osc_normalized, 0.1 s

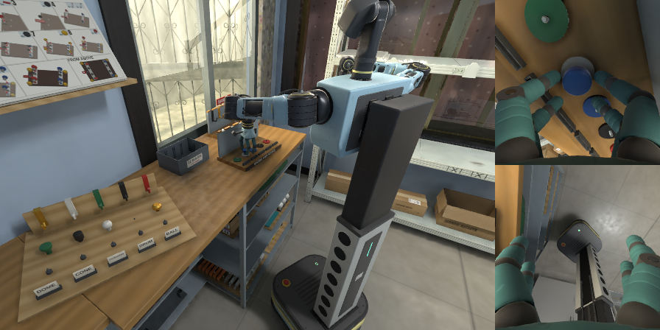R 347 -302 271, 0 0 -100, -68 -73 0, 112, tips 19 -66 131, 19 66 131, -19 66 131, -19 -66 131. L 545 135 56, 0 0 -100, 99 -12 0, 38, tips 19 27 131, 19 -28 131, -19 -27 131, -19 27 131. Base. Camera -462 758 676, 73 -45 -52, -52 -85 0

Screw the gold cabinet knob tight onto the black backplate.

[0.000, 0.000, 0.000, 0.000, 0.000, 0.000, -1.00, 0.000, 0.000, 0.000, 0.000, 0.000, 0.000, 0.000, 0.000, 0.000, 0.000, 0.000, 0.000, 0.017, 0.006, 0.001, 0.001, 0.001, 0.351, 0.32, 0.000, 0.000, 0.000, 0.000, 0.000, 0.000, 0.000, 0.000, 0.000, 0.000, 0.000, 0.000, 0.000, 0.000, 0.000]
